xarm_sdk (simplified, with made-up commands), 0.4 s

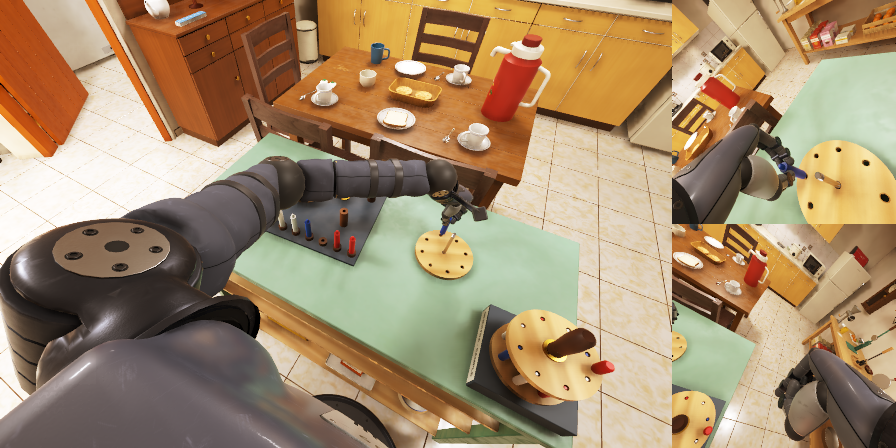R 530 -275 405, 0 0 -100, 100 0 0, 0, tips 21 44 80, 18 48 125, 6 44 75, -10 40 66, -23 39 60. L 658 108 83, 0 0 -100, -96 28 0, 6, tips 15 -37 124, 23 -56 125, 7 -59 125, -10 -43 56, -22 -41 51. Base. Head 39 52. Camera 108 47 672, 47 38 -79, 63 -78 0
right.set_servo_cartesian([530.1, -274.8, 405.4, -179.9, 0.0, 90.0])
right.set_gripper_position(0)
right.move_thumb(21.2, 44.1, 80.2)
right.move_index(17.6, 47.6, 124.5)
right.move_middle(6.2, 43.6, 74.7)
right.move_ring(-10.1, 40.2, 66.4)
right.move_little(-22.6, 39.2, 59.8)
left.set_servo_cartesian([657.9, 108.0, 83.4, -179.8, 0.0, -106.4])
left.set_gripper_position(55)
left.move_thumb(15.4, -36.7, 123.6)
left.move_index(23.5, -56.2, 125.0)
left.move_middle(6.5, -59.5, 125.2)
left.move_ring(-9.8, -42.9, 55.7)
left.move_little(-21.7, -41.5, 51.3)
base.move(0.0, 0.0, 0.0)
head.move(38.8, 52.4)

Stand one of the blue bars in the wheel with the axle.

right.set_servo_cartesian([530.1, -275.0, 405.4, -180.0, 0.0, 90.0])
right.move_thumb(20.9, 43.8, 80.4)
right.move_index(17.3, 48.0, 124.1)
right.move_middle(6.4, 43.0, 74.8)
right.move_ring(-10.2, 40.6, 66.9)
right.move_little(-22.3, 38.3, 60.5)
left.set_servo_cartesian([656.0, 107.3, 73.2, -178.6, 1.9, -106.4])
left.set_gripper_position(0)
left.move_thumb(16.2, -45.5, 120.7)
left.move_index(22.5, -52.9, 123.9)
left.move_middle(6.4, -53.3, 122.7)
left.move_ring(-10.0, -42.4, 55.9)
left.move_little(-21.2, -41.0, 51.7)
base.move(0.1, 0.0, 0.0)
